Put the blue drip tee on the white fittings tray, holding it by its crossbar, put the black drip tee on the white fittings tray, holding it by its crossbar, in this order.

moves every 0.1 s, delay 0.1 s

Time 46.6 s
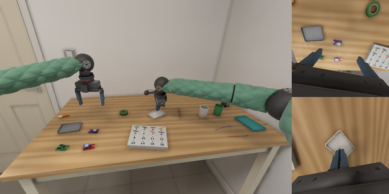C524 R522613451494592539487461591004e624553350 L427582409500600500600500495110e337544322

R510510519509500501500
R505507509506500501500
R502503503
R501500500
hold
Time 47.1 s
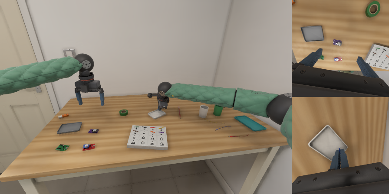C524 R524616457493588547487452587004e625556349 L427582408500600500600500495110e336544322

hold
R501503499
R501508499e493507504
R501508499e493506504
R500505499
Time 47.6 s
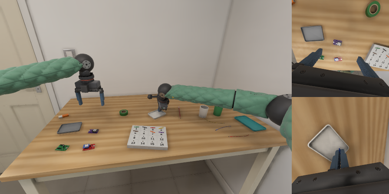C524 R524620457493588547487452587004e625557349 L427582408500600500600500495110e336544322

hold
hold
hold
R501499499500500500516
hold
hold
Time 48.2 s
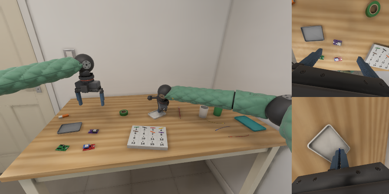C524 R524621457493588547487452587020e625558349 L427582408500600500600500495110e336544322

hold
R501498499
hold
hold
hold
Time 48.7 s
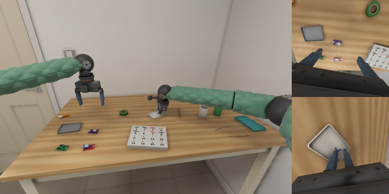C524 R524621457493588547487452587020e625558349 L427582408500600500600500495110e336544322

R501492497498503500500
R499485494494506501500
R495478487492509501500
R490476478491510501500
R484478467491510501500
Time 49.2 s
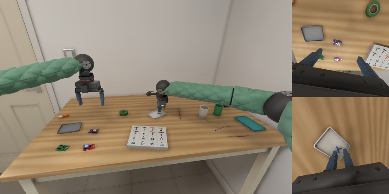C524 R522613452497592538499462592020e622553351 L427582408500600500600500495110e336544321

R478482458490510501500
R476489454490510501500
R475495453490510501500e486497506
R474499452490510502500
R475502453490510502500
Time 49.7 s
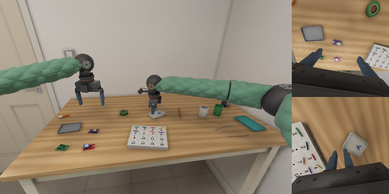C524 R508608428500598521518479596020e618549352 L427582409500600500600500495110e337544322

R478506458490510501500 L501498499
R482508465490510501500
R486508473491509501500
R491508480492508501500
R494507487494506501500
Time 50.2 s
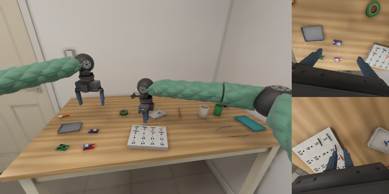C524 R499612405501600504535496594020e614551349 L428582403500600500600500494110e337544316

R497504493496504501500
R500501496
hold
R501499499
hold
hold
